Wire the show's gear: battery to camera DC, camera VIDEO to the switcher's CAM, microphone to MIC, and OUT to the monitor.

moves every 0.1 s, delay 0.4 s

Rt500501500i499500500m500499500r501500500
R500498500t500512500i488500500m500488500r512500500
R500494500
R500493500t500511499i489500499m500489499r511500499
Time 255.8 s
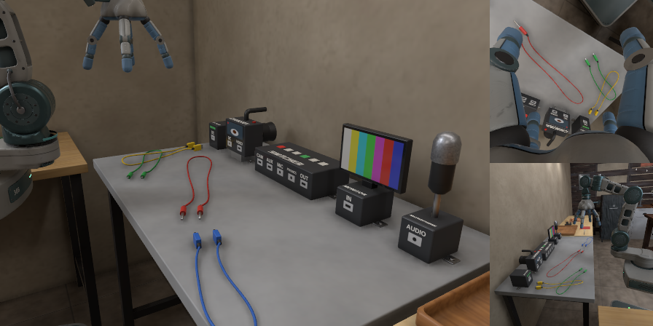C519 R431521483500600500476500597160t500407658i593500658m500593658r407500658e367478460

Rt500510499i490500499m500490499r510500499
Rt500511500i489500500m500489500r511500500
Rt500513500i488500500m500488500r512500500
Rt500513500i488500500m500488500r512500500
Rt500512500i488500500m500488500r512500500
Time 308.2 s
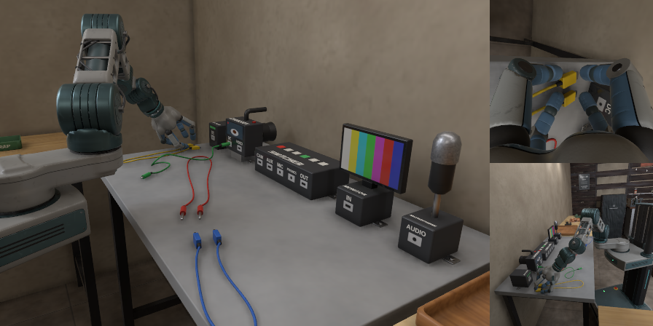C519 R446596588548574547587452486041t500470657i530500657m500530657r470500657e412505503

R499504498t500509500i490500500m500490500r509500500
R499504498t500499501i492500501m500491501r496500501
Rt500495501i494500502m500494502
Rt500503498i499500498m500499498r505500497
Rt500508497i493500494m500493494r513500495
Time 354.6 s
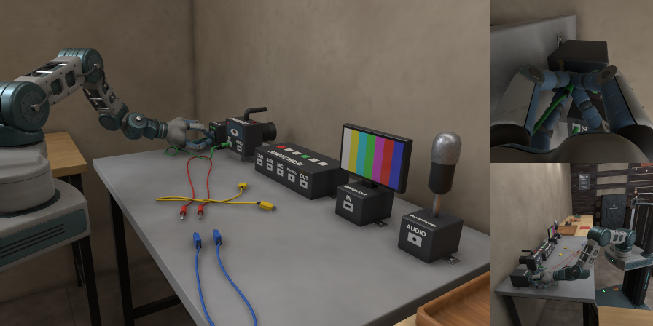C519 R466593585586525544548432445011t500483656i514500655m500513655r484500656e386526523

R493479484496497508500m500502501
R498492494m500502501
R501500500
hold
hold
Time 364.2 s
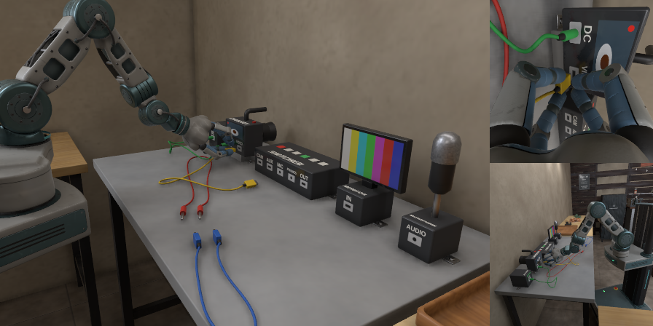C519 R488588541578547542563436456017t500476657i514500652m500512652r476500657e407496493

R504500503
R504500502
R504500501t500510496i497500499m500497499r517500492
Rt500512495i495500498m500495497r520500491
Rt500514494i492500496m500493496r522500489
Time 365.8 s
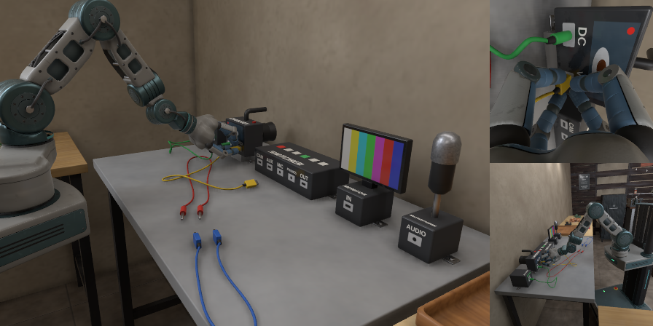C519 R492588544577548542563436456013t500477656i510500651m500509650r476500657e410497494

R501499500
R500499499
R498499499
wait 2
R500500500
Rt500513495i492500496m500493496r522500489
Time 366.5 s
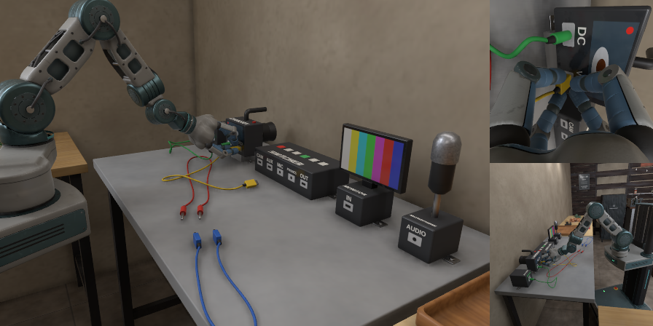C519 R491588543577547543563436456013t500477657i510500651m500509650r476500657e410496494

Rt500504499i497500499m500498499r508500497
Rt500499500i501500500m500501500r499500500
R499500499t500497500i503500500m500503500r497500500
R497500498t500498499
R494496496
R491490494
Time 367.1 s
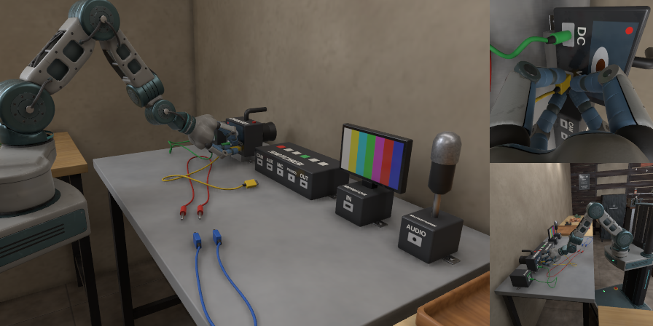C519 R491588543578546543563436456014t500476657i511500651m500509651r476500657e410497494

R489481486
R487475480i505500502m500507502
R491481485t500499501i509500504m500511505
Ri511500505m500512505
R501500500i509500504m500509504
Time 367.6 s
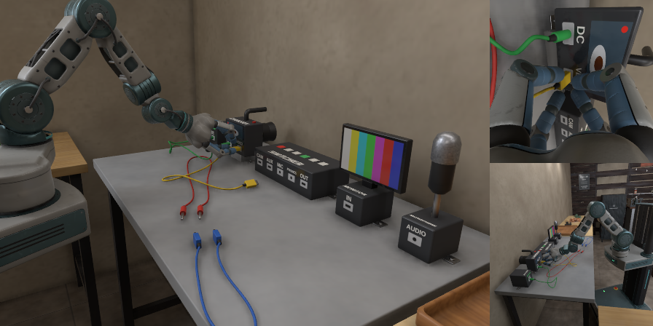C519 R489586542578546543563436456020t500473656i514500651m500512651r472500658e407495492

Rm500506502
Ri504500502
Rm500503501
R499499492499500502500t500502500i498500500m500499500r503500499
R496497478499500504500t500506497i491500496m500492497r510500496
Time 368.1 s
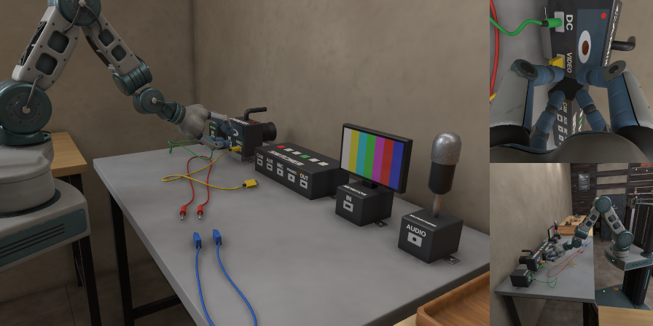C519 R485579536577547543563436456032t500472657i524500656m500524656r473500657e402489486

R495495463498500505500t500503499i496500498m500497499r504500498
R496495454497500507500t500499501i502500501m500501501r498500501
R501496450496500508500t500497502e489490468
R508496449496500509500e490494471
R513496450496500510500
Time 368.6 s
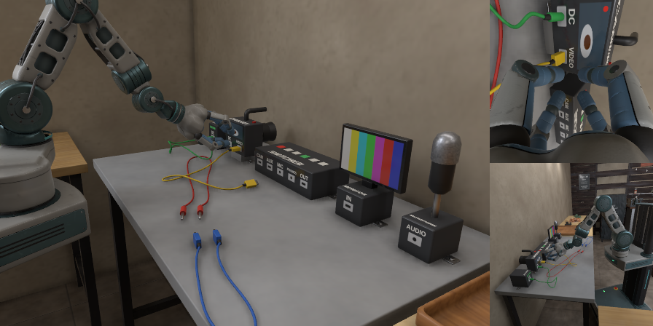C519 R485578532576549542564437457031t500475657i525500657m500525656r476500656e401486483

R521500452495500510500
R523505453495500510500
R521510453495500510500
R518514456496500509500
R515515462497500507500
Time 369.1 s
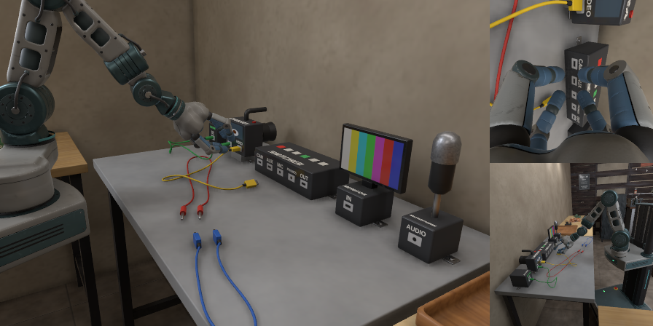C519 R486576506569562538573444460033t500474658i526500657m500526657r474500657e398481468

R509511473498500505500
R504505487
hold
hold
R505504505505500501500
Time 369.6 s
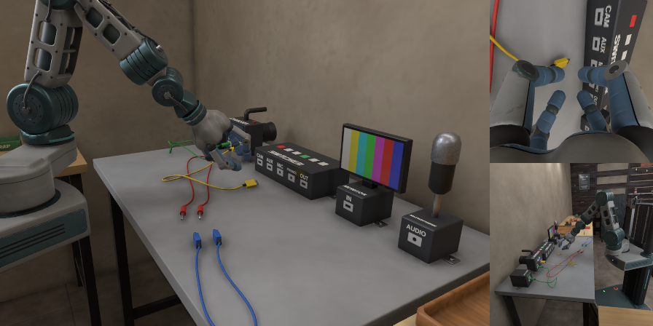C519 R497582483557575533581453465033t500474658i526500657m500526657r474500657e410482461

R510509510511500503500
R513512511513500503500
R513512512513500503500
R512516513512500503500
R511519513511500502500
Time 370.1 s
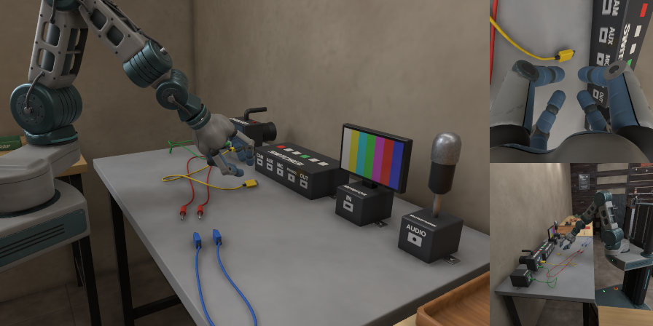C519 R498584481555576534582456464033t500474658i526500657m500526657r474500657e414483460

R507517508
R502512502503500500500
R500508500
R500506500499500499500
R498504503495501495500
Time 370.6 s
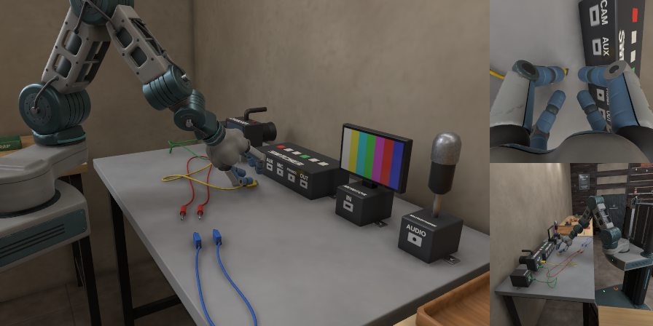C519 R505592488551570550584470455033t500474658i526500657m500526657r474500657e431490454

R495503506492501491500
R495502506490501489500
R495502505491501489500
R496502504492501490500
R497503503494500492500i494500500m500495500
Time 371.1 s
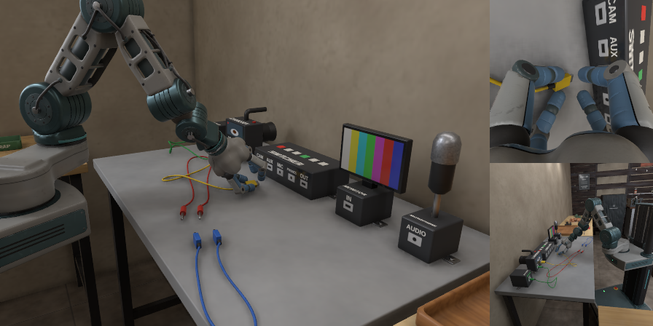C519 R505596489553569549583468455033t500473658i526500658m500526657r474500657e434492454

R498503502497500495500t500503499i497500499m500497499r503500499
R498504500t500507497i490500496m500491496r511500496
Rt500511495i485500492m500486492r518500492
Rt500512495i484500492m500484492r519500491
Ri489500494m500489494
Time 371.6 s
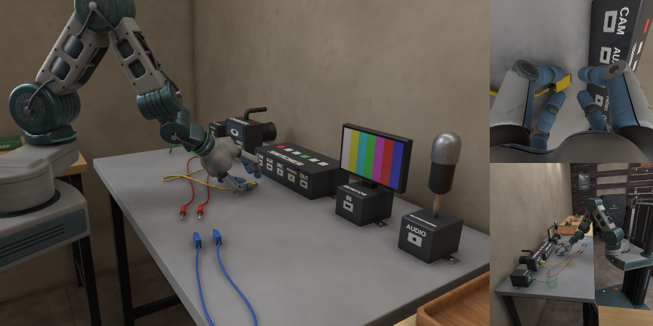C519 R503597491566564539575447461033t500473658i525500658m500525657r474500657e429492460

Ri496500498m500495498
hold
hold
R500498499t500514493i492500495m500492495r523500488
R500493499t500515493i490500494m500490494r524500487
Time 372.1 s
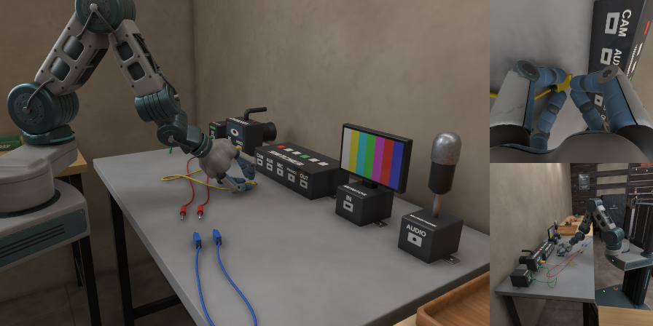C519 R503597491568563539574445461016t500476656i510500651m500511651r476500656e429493460

R499483499t500513494i493500496m500494496r522500489
R497477499t500507497i501500501m500501501r514501494
R498483499t500505498i504500502m500504502r510501495
Rr511501495
hold
Rr511501495
R500498502499500500500
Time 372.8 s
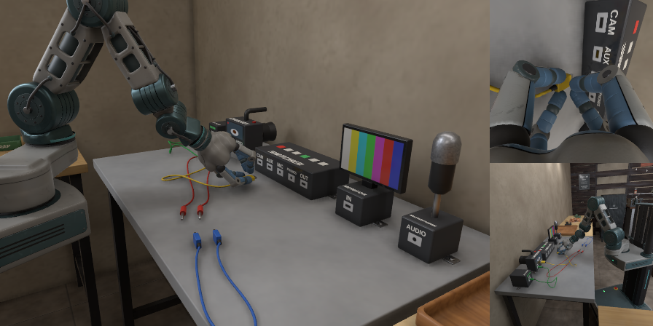C519 R502591491567563539574445461016t500476656i510500651m500511651r476500656e424489460

R498489512498500500500
R496481523498500499500
R495485533497500499500t500508497i499500499m500499499r512501494
R497496536496500500500t500507498i501500500m500501500r511501495
R498509536496499500500i499500500m500499500r512501495
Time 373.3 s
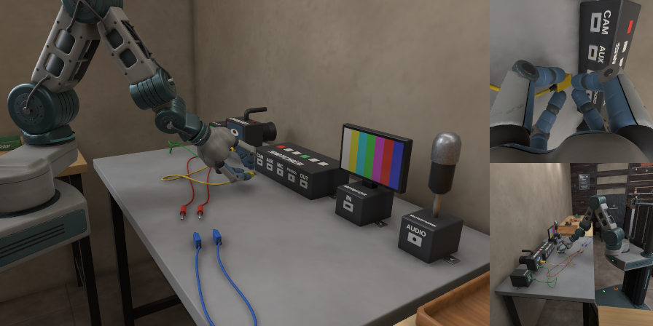C519 R502590491567563538574445461020t500475657i513500653m500514652r476500656e422488461

R499516531i501500501m500501501r511501496
R500513519499500500500t500509496i498500499m500498499r513501494
Rt500511495i495500497m500495497r516501492
Rt500509496i497500498m500497499r514501494
Rt500507498i502500501m500502501r511501496
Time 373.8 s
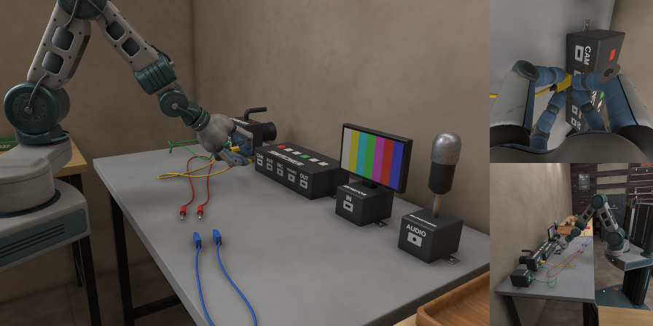C519 R500586507567565535574442465020t500475657i513500652m500514652r476500656e415486471

R501501500r510501496
R506501504502499501500r511501495
R511500508503498502500t500507497r511501495
R512501507502499502500
R508500505
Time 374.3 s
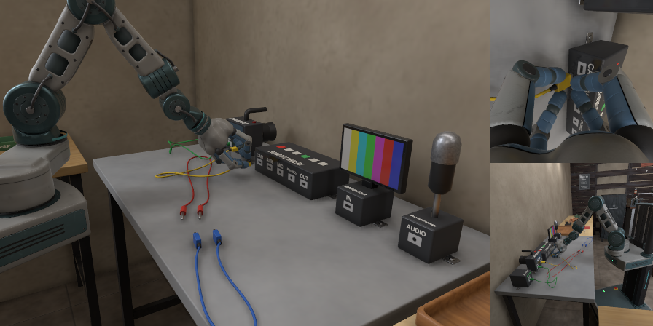C519 R500589512567565535574442465018t500475657i512500652m500512652r476500656e417488474

R505499503
R504500502
R505500502
R504500502
R504500502
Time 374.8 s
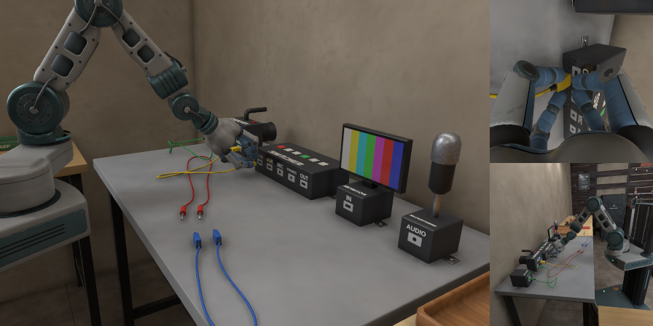C519 R504590515565566537576445465020t500475657i514500653m500514652r476500657e421490475

R504500502e500503501
Re498502500
Rt500509496i497500499m500497499r513501494
Rt500511495i495500497m500495497r516501492
Rt500513494i493500496m500493496r518501491
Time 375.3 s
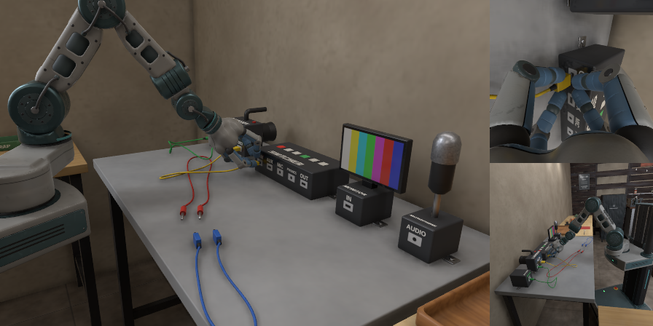C519 R506590516565566537576445465020t500475657i514500653m500514652r476500656e422490475

Rt500514494i492500495m500492496r521501490
R503499501t500516492i489500494m500489494r524501487
R506499503i490500494
R509500505
R510500505501500499500
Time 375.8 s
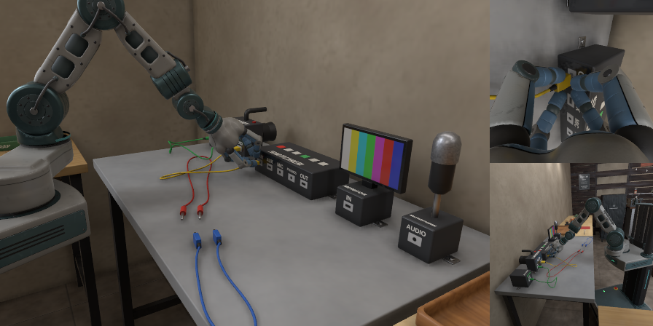C519 R507590516565566537576445465017t500475657i511500651m500511651r477500656e422491475

R509499505
hold
R506500503
hold
hold
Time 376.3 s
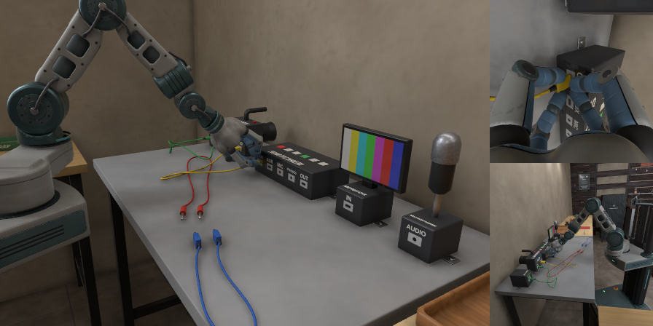C519 R508590517565567537576445465015t500476656i510500650m500510650r477500656e423491476

R503499501
R500499499
R499499499
R498499498
hold
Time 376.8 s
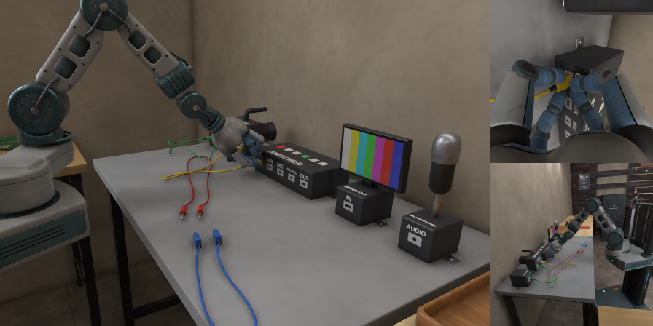C519 R508590517565566537576445465015t500476656i510500650m500510650r477500656e423491476

hold
R499500499
R500500499t500514494i494500496m500494496r521500489
Rt500511496i498500499m500498499r517500492
Rt500507498i499500500m500499500r512500495
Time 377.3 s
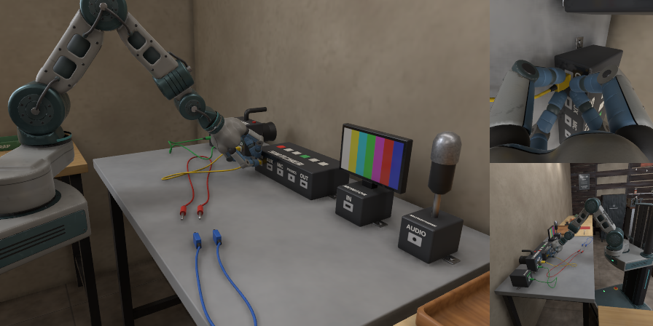C519 R508590517566565538575445465015t500476656i510500650m500510650r477500656e423491476

R498500499t500503499i499500500m500499500r504500499
R496499497t500500499i500500499m500500499r499500500
R493496496t500499499i500500499m500500499
R490490493i500500499m500500499r500500499
R488480486
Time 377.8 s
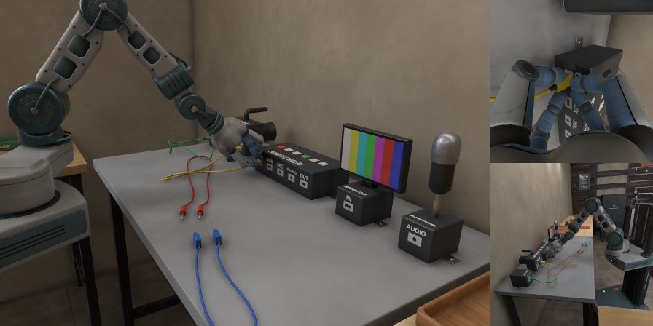C519 R508590517566565538575445465017t500475657i511500651m500511651r477500656e423491476

R487475480t500501500i507500502m500507502r499500500
R491482486t500500501i511500504m500511504r498500501
R497493495t500499501i512500505m500512505
Ri510500504m500509504r498500501
R500500500t500499501m500506503
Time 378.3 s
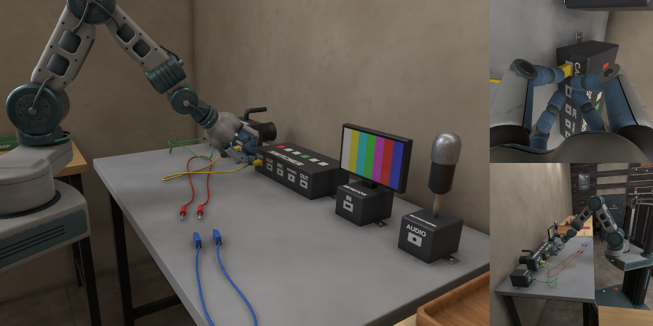C519 R504584512566565538575445465020t500474656i512500651m500512651r475500656e418488473

R498500499500501500500i503500501r501500500
R494499494500508500500i502500501m500502501r499500500
R488497488500517500500
R482495483500523500500
R480494479500528500500
